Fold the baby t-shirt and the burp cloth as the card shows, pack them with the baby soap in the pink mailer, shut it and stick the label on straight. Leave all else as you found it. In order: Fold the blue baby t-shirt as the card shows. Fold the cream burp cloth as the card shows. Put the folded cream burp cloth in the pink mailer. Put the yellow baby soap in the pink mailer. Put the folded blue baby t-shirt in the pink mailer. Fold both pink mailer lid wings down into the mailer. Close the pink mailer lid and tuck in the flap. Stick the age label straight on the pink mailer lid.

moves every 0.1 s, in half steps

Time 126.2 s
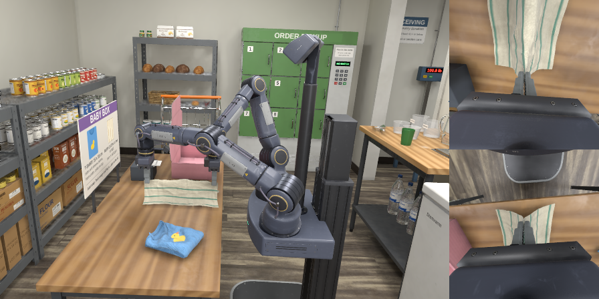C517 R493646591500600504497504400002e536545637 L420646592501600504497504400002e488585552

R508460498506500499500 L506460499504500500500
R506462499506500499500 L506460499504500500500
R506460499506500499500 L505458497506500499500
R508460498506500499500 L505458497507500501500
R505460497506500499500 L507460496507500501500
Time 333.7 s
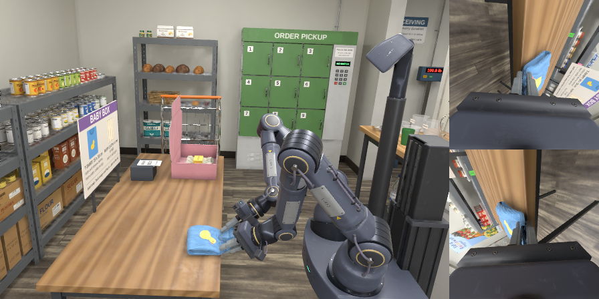C517 R502663516420555477557582499008e549580589 L501663490421556526443418501008e545560440

hold
hold
hold
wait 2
R497478499500500491500 L497478499501498493500
R491458500500500487500 L491456500500498487500
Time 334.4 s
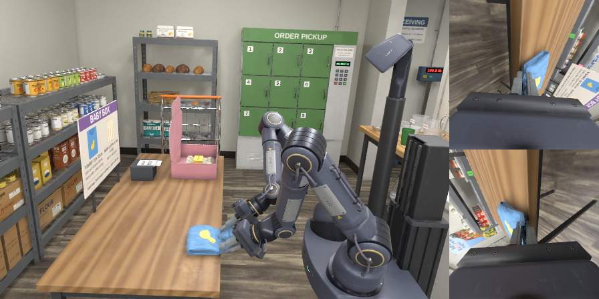C517 R501660516422558477560580499008e551578589 L500660490423558525440420501008e547559439

R488448499500500487500 L488448499499500485500
R487454500499500485500 L487454500499500485500
R485454501498502483500 L485454501499500485500
R487454500499502485500 L487456500499500485500
R488456499500500487500 L488458499499500485500
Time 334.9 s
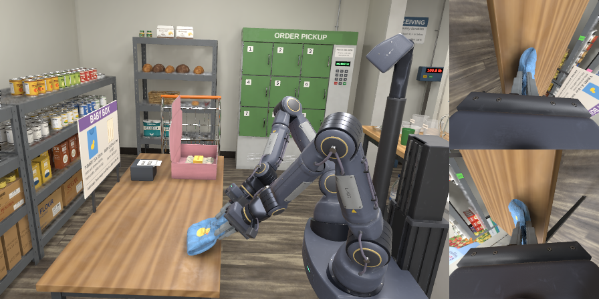C517 R498649516430567477569572499008e566561584 L497649490431568525431428502008e565548435

R487458500499500485500 L488458499499500485500
R489458501500500487500 L489458501500500487500
R494462501499500489500 L491460500502500490500
R494462501499500489500 L491460500500500491500
R491458500499500489500 L493458499499498489500
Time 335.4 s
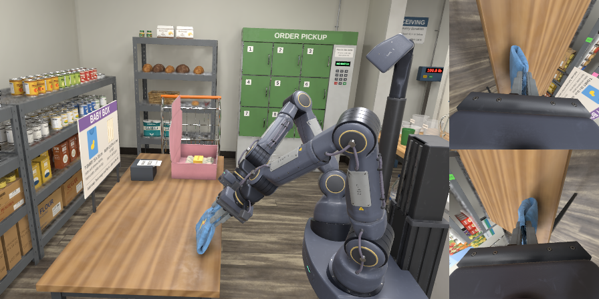C517 R494637516438575477578563499008e574555581 L493636490439575525423437501008e574544434

R491456500501500488500 L494458501500500487500
R493452499500500487500 L493454499500500487500
R493454499498500487500 L493454499500500487500
R493454499498500487500 L494454501499500489500
R494454501499500489500 L494454501499502489500
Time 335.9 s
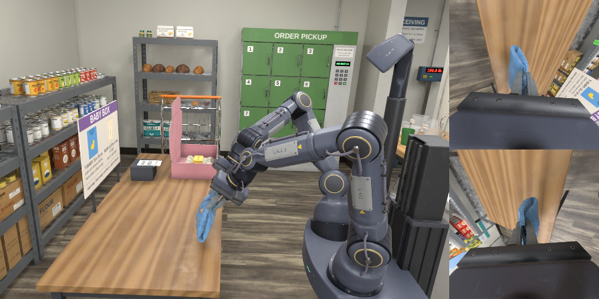C517 R491624516447582476584554498008e575555584 L491624490448582525416446501008e575545428

R497450499501500493500 L498450501500502491500
R499448498500500496500 L500448500
R499448498500500496500 L499448498500498496500
R498448501500502496500 L499448498500498496500
R498448501500502496500 L498448501500500496500
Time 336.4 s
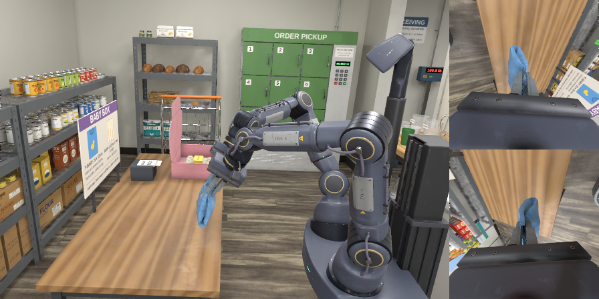C517 R490610516451584477587550498008e576555583 L490610490452584525413450501008e577545426

R500448500500500496500 L498448501500500496500
R499446498500500496500 L498448501500500496500
R500458500500500496500 L500460500500500496500
R500478500 L502478499
hold
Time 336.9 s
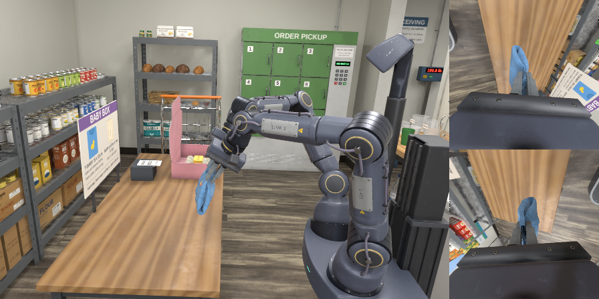C517 R490601516454586477588547498008e575554582 L489601490455586525412453502008e577545426

hold
hold
hold
B501496500
B502490500
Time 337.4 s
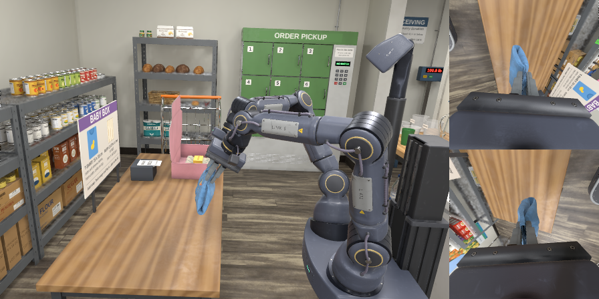C517 R490601516454586477588547498008e575554582 L489601491455586525412453501008e577545427

B503484501
B505478501
B506473501
B507467501
B508462501
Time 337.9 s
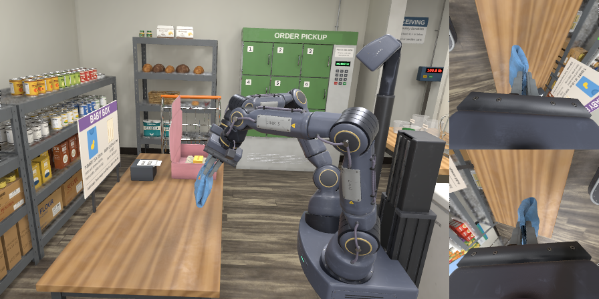C517 R488601531454586477588547499008e573554595 L487601505455586525412453501008e575545440

R504498503 B510457501
B511452501
B512447501
B512443501
B513441502
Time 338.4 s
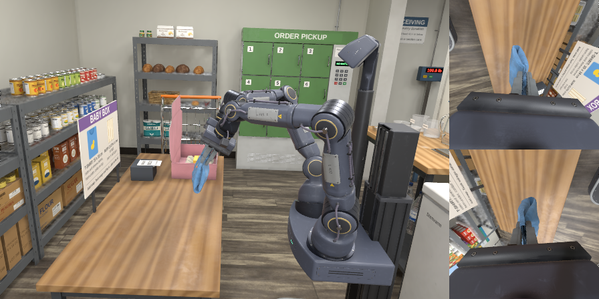C517 R484601559454586476588547499008e569554622 L483601534455586525412453501008e572545467

B514438502
B515434502
B515432502
B515431502
B516429502
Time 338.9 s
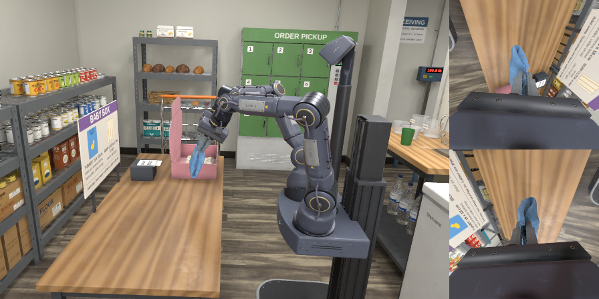C517 R478601595454586476588547500008e563554658 L478601569454586524412453500008e567545503

B516427502
B516428502
B516429502
B516430502
B515430502
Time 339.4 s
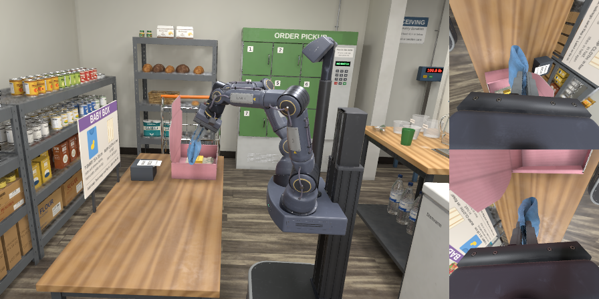C517 R472601634455586475588547500008e556554698 L472601608454586524412453499008e561545543

B514434501
B514436501
B514439502
B513441502
B512444502
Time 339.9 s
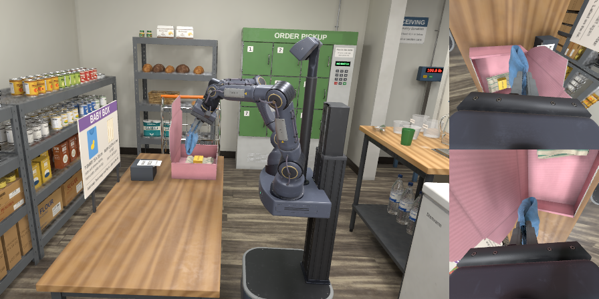C517 R466601668455586475588547501008e550554733 L466601642454586524412453499008e556545577

B511450501
B511453501
B510458501
B508463501
B507469501
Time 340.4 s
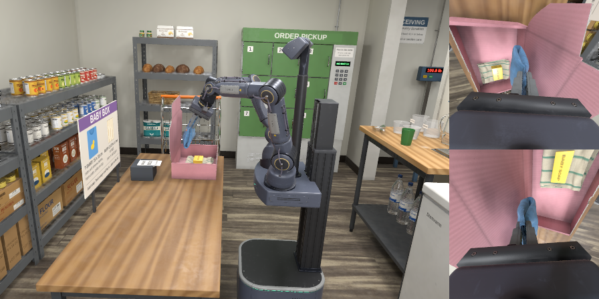C517 R462601689455586475588547501008e546554757 L463601663454586523412453499008e552545602

B505474501
B504480501
B503486500
B502492500
hold
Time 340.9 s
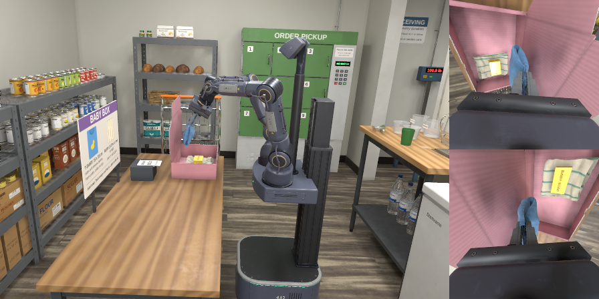C517 R461601699455586475588547501008e544554767 L461601673454586523412453498008e551545612

hold
hold
hold
hold
hold
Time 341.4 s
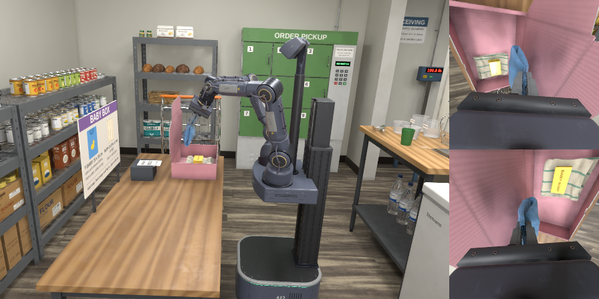C517 R461601698455586475588547501008e544554767 L461601673454586523412453498008e551545612

hold
hold
hold
hold
hold
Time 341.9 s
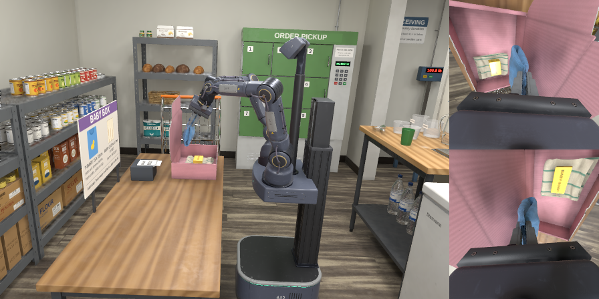C517 R461601698455586475588547501008e544554767 L461601673454586523412453498008e551545612

hold
hold
R498518483500502500500 L496518482500502500500
R494536465 L489536465
R490544458500504500500 L488544457500502500500
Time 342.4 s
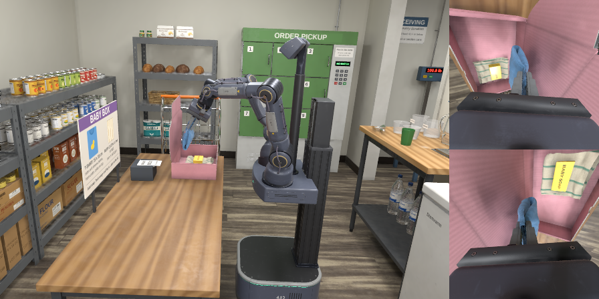C517 R460606693454586475588547501008e541555766 L459606668454586524412453499008e551546611

R490544458500504500500 L489544459500504500500
R493544459500504500500 L489544461500504500500
R492544462 L490544462500504500500
R493538477500502500500 L491540478
R494534492 L492536493
